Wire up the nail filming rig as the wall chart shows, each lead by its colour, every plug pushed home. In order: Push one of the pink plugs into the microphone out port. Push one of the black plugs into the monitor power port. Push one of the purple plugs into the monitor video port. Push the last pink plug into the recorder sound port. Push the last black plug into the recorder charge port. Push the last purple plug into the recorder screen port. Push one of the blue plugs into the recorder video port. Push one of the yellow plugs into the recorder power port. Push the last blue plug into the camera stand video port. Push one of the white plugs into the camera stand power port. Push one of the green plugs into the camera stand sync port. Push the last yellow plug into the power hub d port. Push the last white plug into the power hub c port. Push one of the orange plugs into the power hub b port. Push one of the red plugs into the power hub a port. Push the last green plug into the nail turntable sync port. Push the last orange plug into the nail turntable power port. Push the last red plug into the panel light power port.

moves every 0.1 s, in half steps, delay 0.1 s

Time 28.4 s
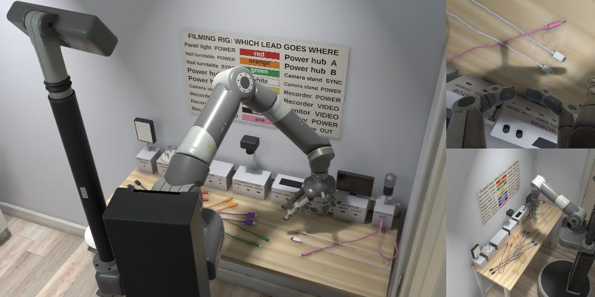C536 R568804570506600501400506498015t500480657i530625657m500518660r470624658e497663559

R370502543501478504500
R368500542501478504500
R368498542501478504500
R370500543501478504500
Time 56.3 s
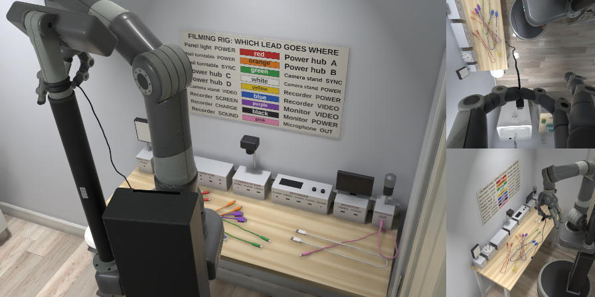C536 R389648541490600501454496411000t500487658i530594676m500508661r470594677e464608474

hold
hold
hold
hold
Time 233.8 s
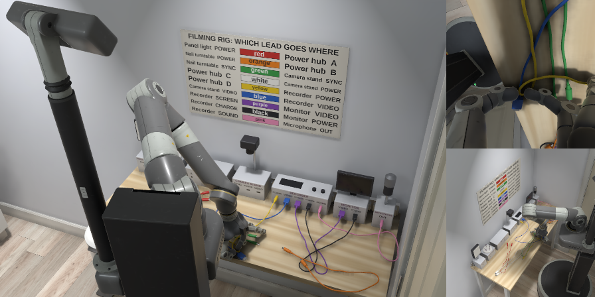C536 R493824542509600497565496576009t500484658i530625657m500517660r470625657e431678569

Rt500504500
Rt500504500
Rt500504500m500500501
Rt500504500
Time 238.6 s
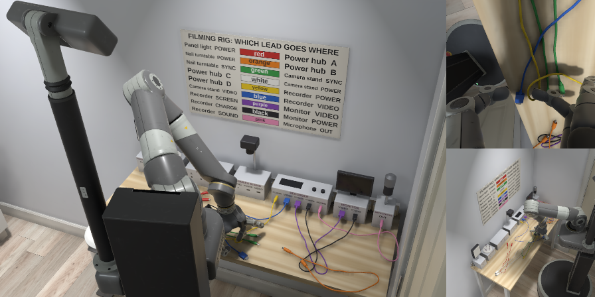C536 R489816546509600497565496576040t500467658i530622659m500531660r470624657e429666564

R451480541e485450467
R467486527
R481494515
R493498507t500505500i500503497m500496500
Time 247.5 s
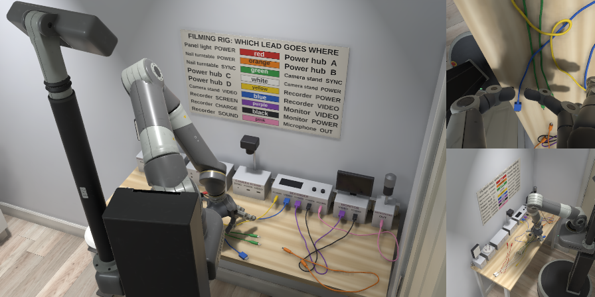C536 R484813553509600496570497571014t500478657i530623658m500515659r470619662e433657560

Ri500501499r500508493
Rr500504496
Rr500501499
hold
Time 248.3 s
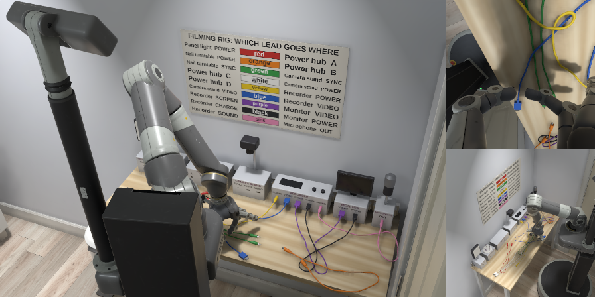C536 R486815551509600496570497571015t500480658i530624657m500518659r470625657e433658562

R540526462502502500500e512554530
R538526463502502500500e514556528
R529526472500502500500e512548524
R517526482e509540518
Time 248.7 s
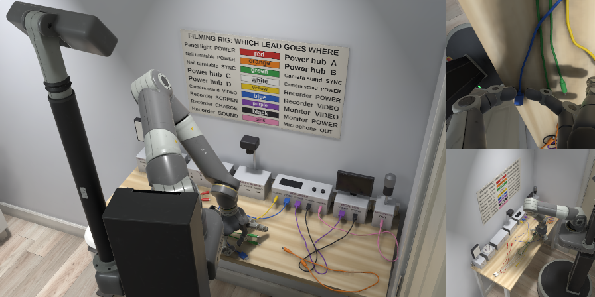C536 R495821542509600496571497570015t500480658i530624657m500518659r470625657e437672569

R507520493e504528511
R503512496t500504500m500497501e497516506
R500506498t500505500m500496501
Rt500505500m500495501
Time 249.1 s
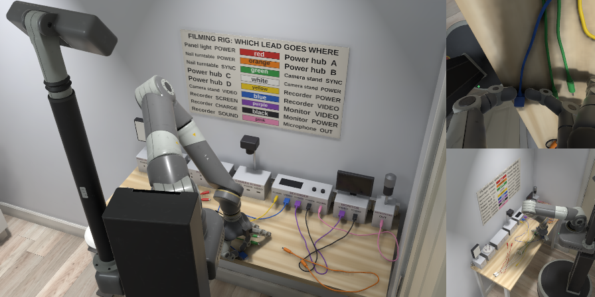C536 R496825541509600496571497570012t500482658i530624657m500517660r470625657e438676571

Rt500504500m500495500
Rt500503500m500494500
Rt500503500m500494500
Rt500504500m500495500
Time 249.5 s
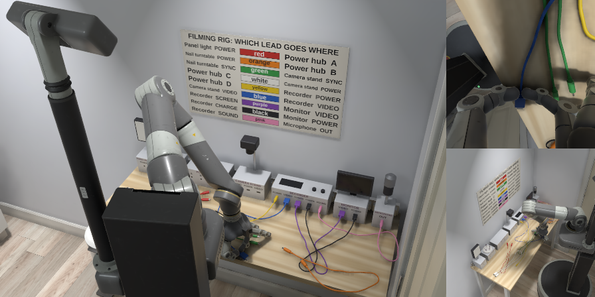C536 R496825541509600496571497570002t500486658i530624657m500511661r470625657e438676571

Rt500499500m500499499
Rt500503498i500498502m500494496r500498502
Ri500495505r500496504
Ri500493506r500495504
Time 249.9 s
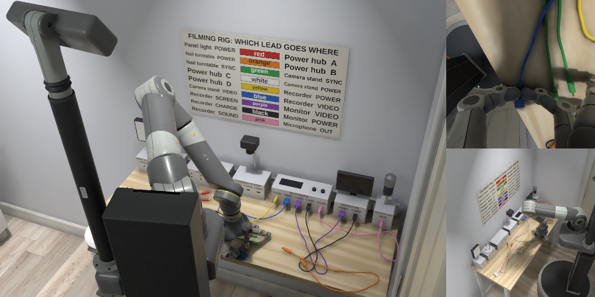C536 R496825541509600496571496570000t500487658i530623658m500509660r470623658e438676571

R500496500i500492506r500494505
R500490500r500494505
R500478500i500493505r500492506
R500468500i500492505r500494504
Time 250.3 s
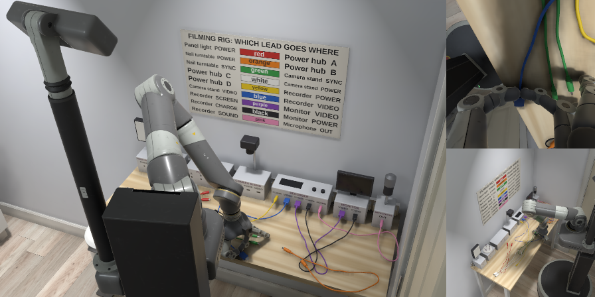C536 R496823541509600496571496570000t500487658i530615665m500509660r470617663e438675570

R500462500i500492505r500497502e500458484
R502460500i500494504r500496502e499456482
R502470500r500495503
R500484500
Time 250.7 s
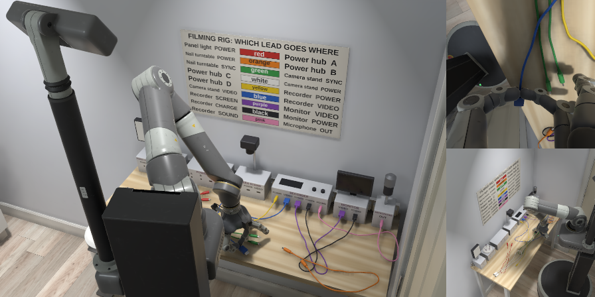C536 R496815541509600497571496570000t500487658i530607670m500509660r470611668e438666567

Rr500496502
R500498500
hold
hold
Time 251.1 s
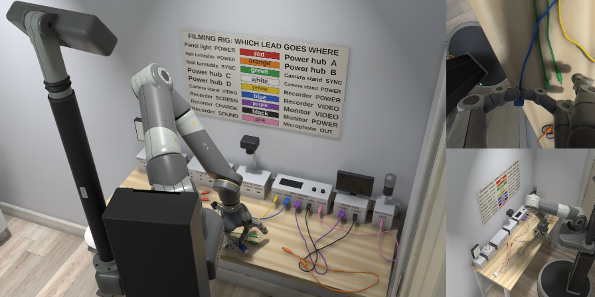C536 R496813541509600496571496570000t500487658i530606671m500509660r470605671e438663566

R502488502500496500500
R503472509500490500500
R505452521500478500500e485454469
R507440531498466498500
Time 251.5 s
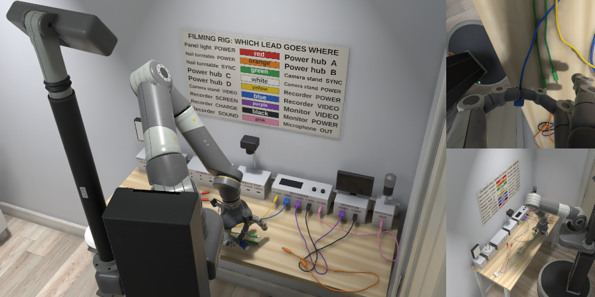C536 R497809542509600497567496574000t500487658i530606671m500509660r470605671e438660564

R510442540498454498500
R513452549498446498500i500501499r500502499
R514472553499440496500i500503498r500503499e474492486
R512488552499436496500i500504497r500504498e476510500
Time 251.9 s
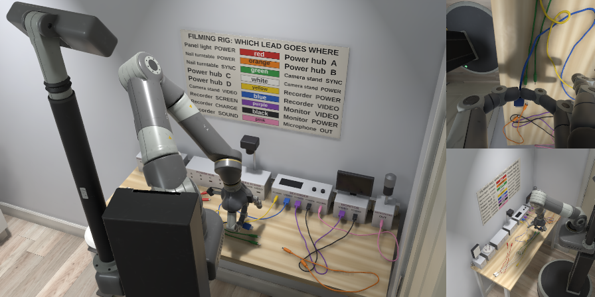C536 R499797552511599500536496593000t500487658i530606671m500509660r470606670e433650556

R510496552499436496500i500504497r500504498e483518505
R514500553501436496500i500504497r500503498e489520508
R514500553500436498500i500504498r500503498e494520511
R514500553502438498500r500502498e500518512
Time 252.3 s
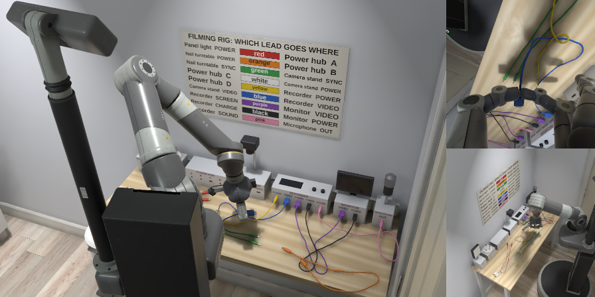C536 R502796565512599506480497598000t500487658i530612667m500509660r470611667e429654557

R514500553503438496500r500502498e502520512
R516502553503436496500e506520515
R516506555502436498500e511526520
R514514553502436498500i500500499e515532523
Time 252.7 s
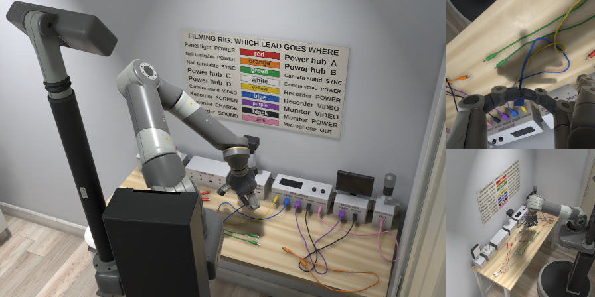C536 R505797576510599512440497580000t500487658i530613666m500509660r470613666e430657560

R514530555504438499500e522542530
R514544553504442499500e527554535
R515554549504452499500e529558533
R515554545504464501500i500501500e530554529
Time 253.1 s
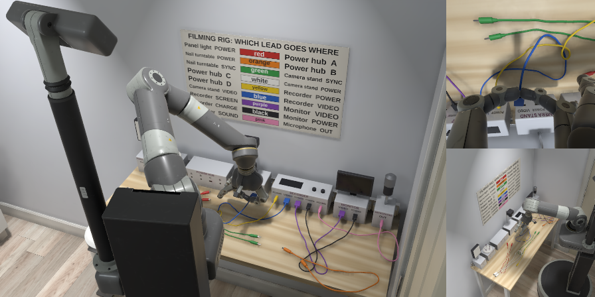C536 R509805588504599517411496545000t500487658i530613666m500508660r470613666e434667566

R513542536502480500500i500500501m500494497e523544522
R512526528502492498500t500504498i500498502m500493497r500498502e514528512
R507514519i500496503m500492496r500497502e509518507
R504508511502500500500t500505497i500496503r500495503
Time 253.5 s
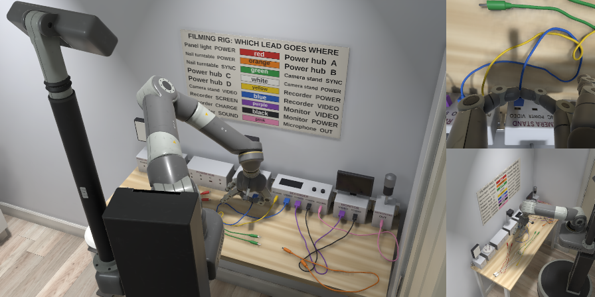C536 R511813595502598518405496532000t500487658i530613666m500508660r470613666e439677571

Ri500494504r500492505
R500502502t500504498i500493504m500493497r500492505
Ri500494504r500492504
Ri500494503r500492504
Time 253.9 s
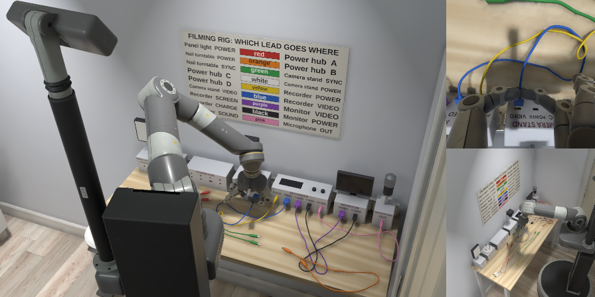C536 R512814597502598519405496532000t500487658i530606671m500508660r470604671e440678572

Ri500494503m500493496r500493504
Rt500505497i500496502r500495503
Ri500495502
R503500507r500498501
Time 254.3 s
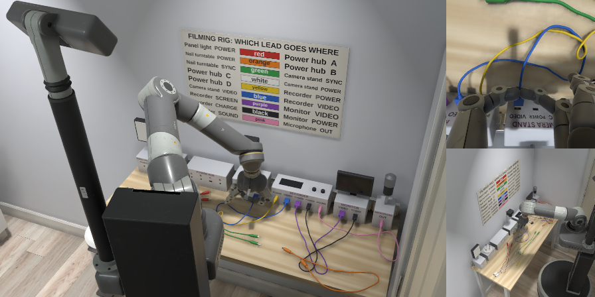C536 R512814597502598519405496532000t500487658i530599674m500508660r470596676e440678572

R504502513i500496502
R504502513i500497501
R505502509r500499500
R503504507
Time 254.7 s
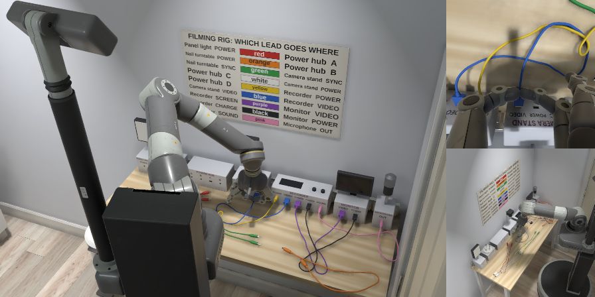C536 R512814599502598519405496532000t500487658i530595676m500508660r470595676e440679572

R503506507
R503506507
R503504505
R503500507
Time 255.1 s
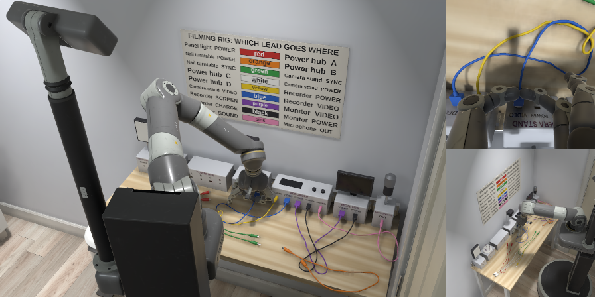C536 R513815600502598519405496532000t500487658i530594676m500508660r470594676e441680572

R500498510t500504498i500506498m500495497r500505498
R500496512i500510496r500509496
R502494514i500511494m500494497r500511494
R505496517i500508495r500509495
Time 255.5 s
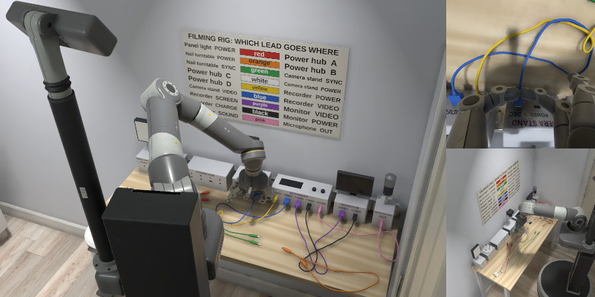C536 R513815601502598518405496532000t500487658i530601674m500508660r470600674e441680572

R507498519t500505497m500493496
R507498521m500492496
R505498523t500506497m500491495
Rt500506496i500499501r500499501
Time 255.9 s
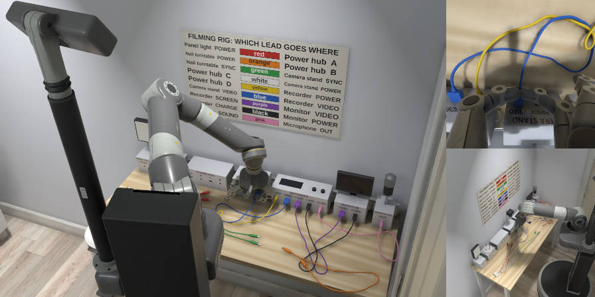C536 R514815602501598518405496532000t500487658i530607670m500508660r470607670e442680573

Rt500507496i500498501m500490494r500498501
Ri500497502m500489494r500497502
R505496517t500508495i500496502m500488493r500496502
Ri500497502
R502496510t500504497i500503498m500493495r500503498
R499496504t500498498i500513491m500503498r500514491
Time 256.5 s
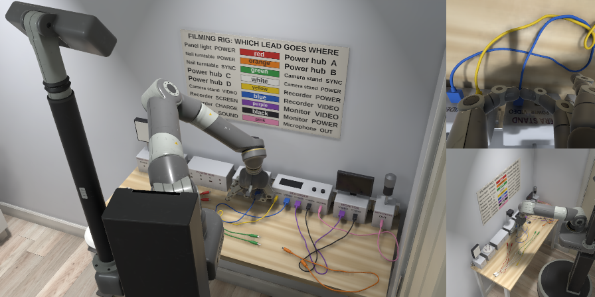C536 R514815602502598518405496532000t500487658i530604672m500508660r470603672e442680573

R500498502t500494500i500516489m500509500r500516489
R500498502t500493500i500514490m500511500r500515489
R500496500t500493500i500509493m500508501r500510492
R498492498t500495500i500507495
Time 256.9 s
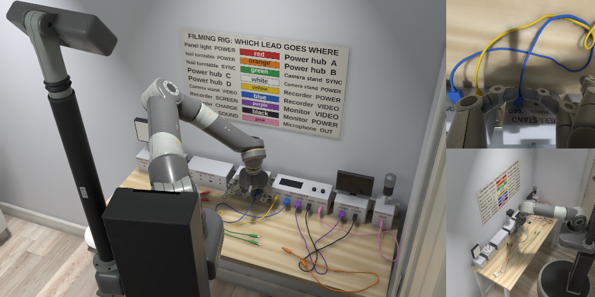C536 R513815603502598519405496532012t500482658i530619661m500516660r470620661e442679572

R491482491t500498500r500503497
R480472485498496500500t500500501e476478488
R458464485498488500500t500501500e458472481
R431464489498482500500t500501500e445466473
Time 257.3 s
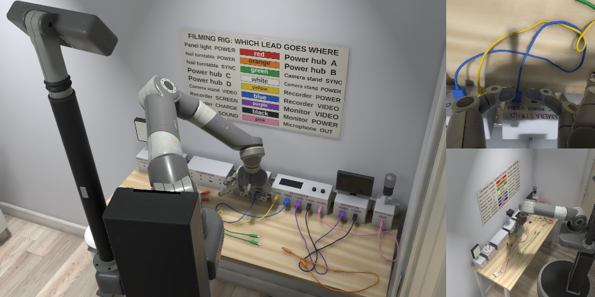C536 R511811601502598519405496531017t500478658i530625657m500518660r470624657e439676571

R403472501498474500500e433466465
R379482512496464501500e423474462
R364492517496460501500e419484459
R359498519496458499500e420488455
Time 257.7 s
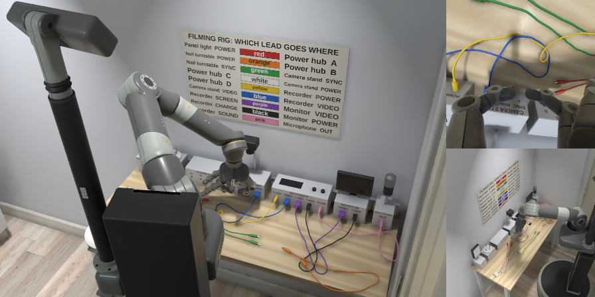C536 R491805601498599517401496511016t500479658i530625657m500518660r470624657e424669564

R359500519496458499500e424494454
R359500521496458499500e430496453
R359500523496458499500e436500454
R359500521496460501500e440504454
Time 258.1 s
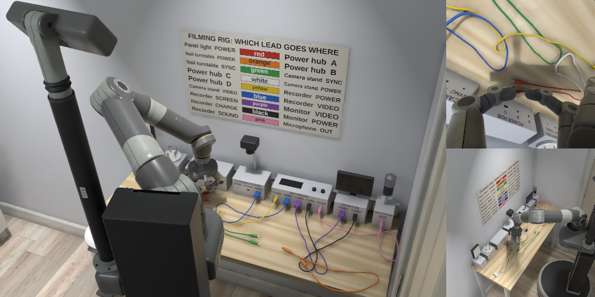C536 R459804605494599513402497479016t500479658i530625657m500518660r470624657e407667553

R357502520498460500500
R359504521498458500500
R361510521498458500500
R365520520498460500500e458534473
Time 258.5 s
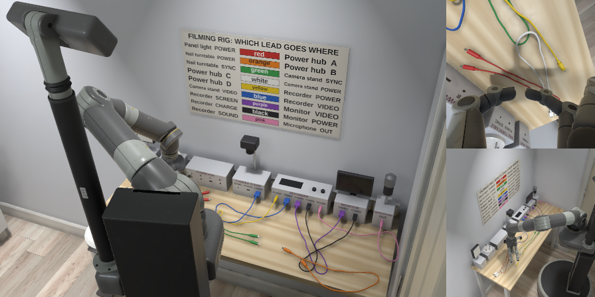C536 R428805610491599508414497449016t500479658i530625657m500518660r470624657e394669544

R380528518498464500500
R401532513498472498500
R434528510500480500500
R463518506500488502500
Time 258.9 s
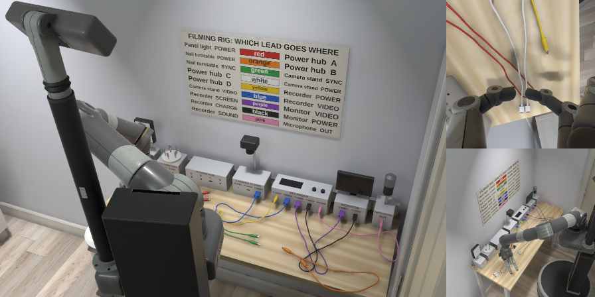C536 R399811615492600503432497426016t500479658i530625657m500518660r470624657e386679539

R483508503
R494504501
R498500500502500500500
hold
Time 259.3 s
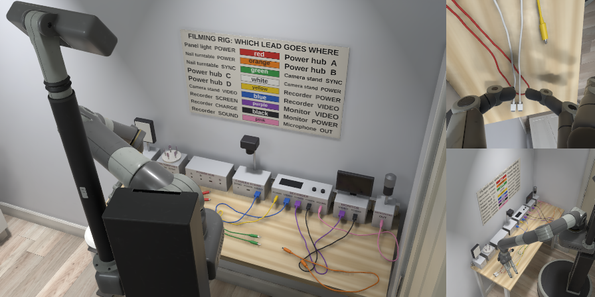C536 R395813615491600503435496424016t500479658i530625657m500518660r470624657e385681539

hold
R502500500
hold
hold
R486500510500496500500
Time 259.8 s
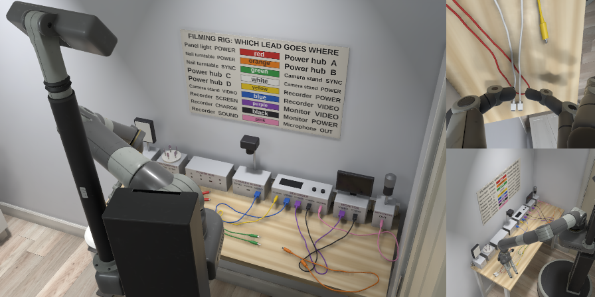C536 R395813615491600503435497424016t500479658i530625657m500518660r470624657e385680539

R473500520500494500500
R459504530500492500500
R450512537500492500500
R459530530500494500500
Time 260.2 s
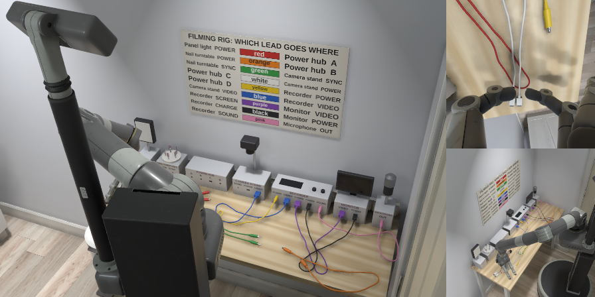C536 R390813619491600503438497421016t500479658i530625657m500518660r470624657e385683541

R475546518
R486544510
R491532507
R491520505
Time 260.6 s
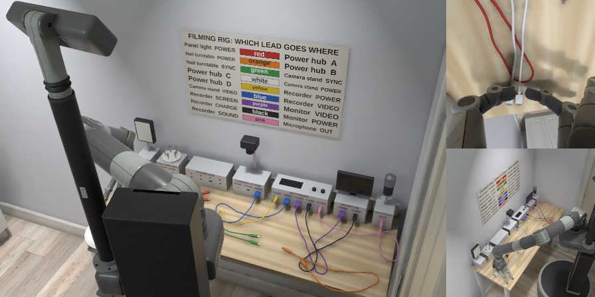C536 R383822624492600502440497420016t500479658i530625657m500518660r470624657e386693544

R493510505t500504500m500496500
Rm500495500
hold
Rt500502502m500495500
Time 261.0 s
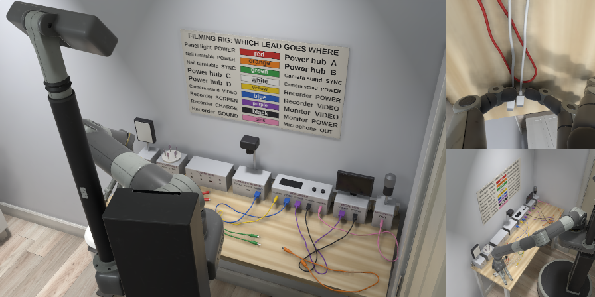C536 R383824626491600503440497420010t500483656i530625657m500516660r470624657e386695545

Rt500502502m500495500
Rt500502502m500495500
Rt500502501m500495500
Rt500503501m500499500
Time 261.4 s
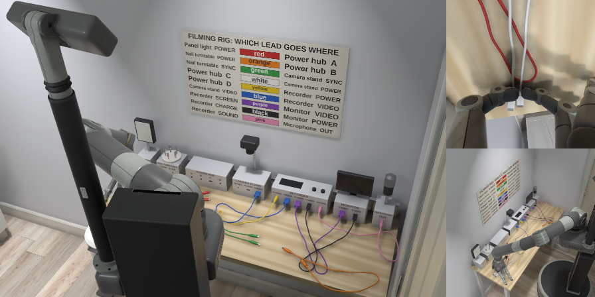C536 R382824626491600503440497420001t500486657i530625657m500510660r470624657e386695545

Rt500498501m500499499
R498500498t500502499i500498502m500493496r500499502
R498494498t500505498i500494505m500488493r500496504
R500482500t500508496i500492506m500485491r500493506
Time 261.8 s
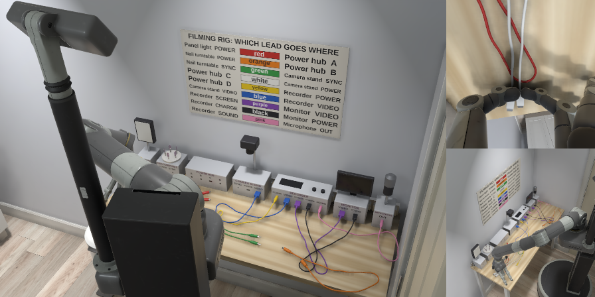C536 R382824625491600503440497420000t500486657i530625657m500509660r470625657e386695545

R502468500i500492506r500493506
R500460500i500492506m500485491r500492506
R500458500i500492505r500492506
R500470498t500509495i500492505r500492506
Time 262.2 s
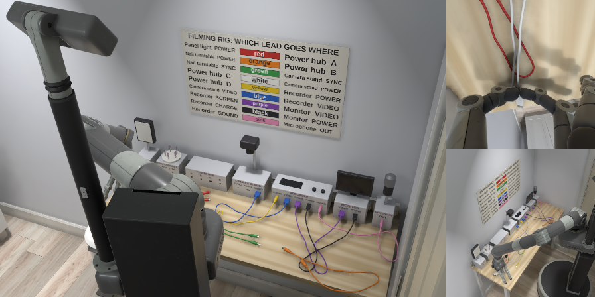C536 R382818625491600503440497420000t500486658i530615664m500508660r470617663e386691543

R500482500i500492505r500492505
Ri500492505r500492505
Rt500510494i500492505r500492505
Ri500492504r500492505
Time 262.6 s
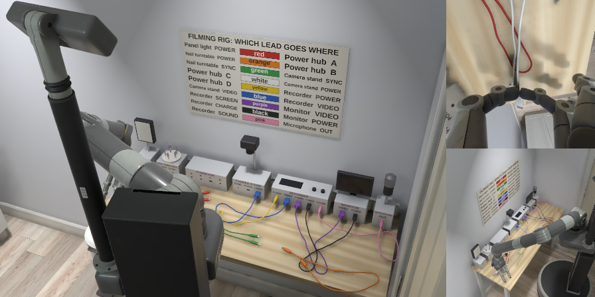C536 R382813625491600503440497420000t500485658i530605671m500508660r470607670e386688543

Ri500492504r500493504
R501500496500498500500r500496502
R495502481500492500500
R487506464500484500500
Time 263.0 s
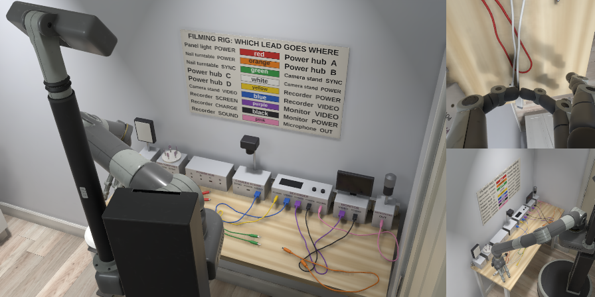C536 R382814625491600502441497419000t500485658i530596676m500508660r470599675e386688543

R482512447500476500500r500499500e477492468
R481518438500472500500
R485528455500480500500i500499500r500498501
R493536479r500497501
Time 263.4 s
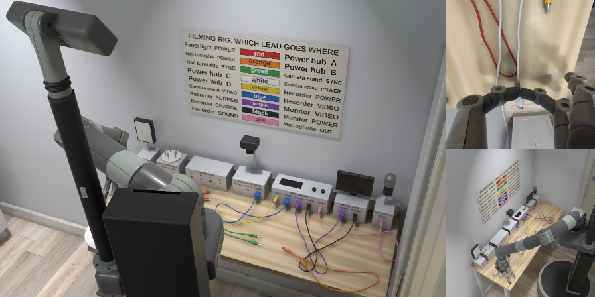C536 R378817613490600501457497410000t500485659i530595676m500508660r470597675e381686536

R501534494498498500500
R500524500i500501500m500486492
R500514498t500506496i500507497m500492495r500508496
Rt500498498i500509495m500503498r500517491
